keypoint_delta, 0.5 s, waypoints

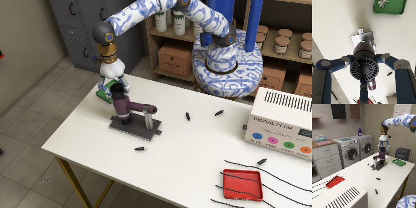R -212 741 816, 1 100 0, 93 -1 37, 51, tips 0 -32 146, 29 17 146, -30 17 146. Base. Camera 935, -6 71 70, 100 9 0

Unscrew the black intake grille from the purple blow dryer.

R501501500490499496510499503t500493500i506503501m495503501 B500500500
